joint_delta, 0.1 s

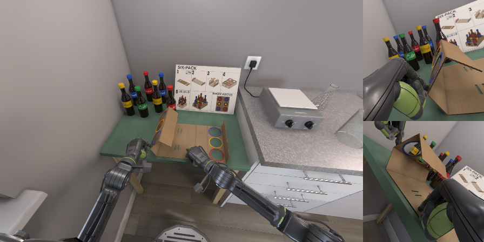R joints 20 29 -58 99 -4 -18 39, 460 15 10, 42 38 -82, 60 56 57, 0, tips 21 44 80, 17 51 125, 6 43 75, -10 40 66, -22 39 60. L joints -15 13 -4 122 -3 -35 37, 457 209 75, 58 -24 -78, -81 -27 -52, 0, tips 21 -44 80, 17 -51 125, 6 -43 75, -10 -40 66, -22 -39 60. Torso joints 454. Base. Head 6 45. Camera 97 9 626, 71 7 -70, 11 -99 0

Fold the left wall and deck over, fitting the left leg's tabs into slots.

R499493494482500502499500t501500500i500501500m500500501r500500500l500500500 L515496464499472473478500t500500500i501507498m500500500r500501500l500500500 B500500500
